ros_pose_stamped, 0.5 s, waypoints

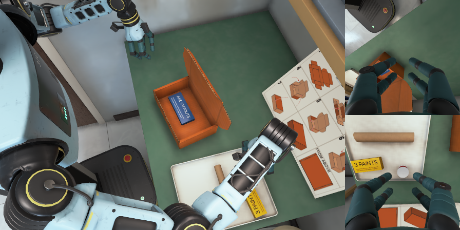R 558 -274 103, 0 0 -100, 16 99 0, 42, tips 19 -29 131, 19 29 131, -19 28 131, -19 -29 131. L 395 232 156, 14 -24 -96, 65 76 -9, 24, tips 19 20 131, 19 -20 131, -19 -20 131, -19 20 131. Base. Camera 266 -381 901, 14 41 -90, 91 -40 -4
right_pose: {position: {x: 0.5582, y: -0.2739, z: 0.1029}, orientation: {x: -0.082, y: -0.997, z: -0.002, w: 0.002}}
right_gripper: {position: 0.0420}
right_thumb: {thumb_x: 0.0187, thumb_y: -0.0293, thumb_z: 0.1307}
right_index: {index_x: 0.0186, index_y: 0.0289, index_z: 0.1309}
right_middle: {middle_x: -0.0186, middle_y: 0.0284, middle_z: 0.1307}
right_ring: {ring_x: -0.0186, ring_y: -0.0289, ring_z: 0.1308}
left_pose: {position: {x: 0.3945, y: 0.2318, z: 0.1562}, orientation: {x: 0.338, y: 0.931, z: -0.089, w: 0.107}}
left_gripper: {position: 0.0243}
left_thumb: {thumb_x: 0.0186, thumb_y: 0.0202, thumb_z: 0.1309}
left_index: {index_x: 0.0186, index_y: -0.0203, index_z: 0.1310}
left_middle: {middle_x: -0.0186, middle_y: -0.0198, middle_z: 0.1310}
left_ring: {ring_x: -0.0186, ring_y: 0.0201, ring_z: 0.1312}
base: {forward: 0.0000, left: 0.0000, turn_left: 0.000}

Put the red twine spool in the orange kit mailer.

right_pose: {position: {x: 0.5611, y: -0.2731, z: 0.0246}, orientation: {x: -0.082, y: -0.997, z: -0.002, w: -0.001}}
right_gripper: {position: 0.0424}
right_thumb: {thumb_x: 0.0187, thumb_y: -0.0295, thumb_z: 0.1305}
right_index: {index_x: 0.0186, index_y: 0.0292, index_z: 0.1309}
right_middle: {middle_x: -0.0186, middle_y: 0.0288, middle_z: 0.1307}
right_ring: {ring_x: -0.0186, ring_y: -0.0292, ring_z: 0.1309}
left_pose: {position: {x: 0.3942, y: 0.2316, z: 0.1565}, orientation: {x: 0.338, y: 0.931, z: -0.089, w: 0.107}}
left_gripper: {position: 0.0245}
left_thumb: {thumb_x: 0.0186, thumb_y: 0.0206, thumb_z: 0.1309}
left_index: {index_x: 0.0186, index_y: -0.0201, index_z: 0.1309}
left_middle: {middle_x: -0.0186, middle_y: -0.0198, middle_z: 0.1311}
left_ring: {ring_x: -0.0186, ring_y: 0.0196, ring_z: 0.1315}
base: {forward: -0.0002, left: 0.0000, turn_left: 0.000}
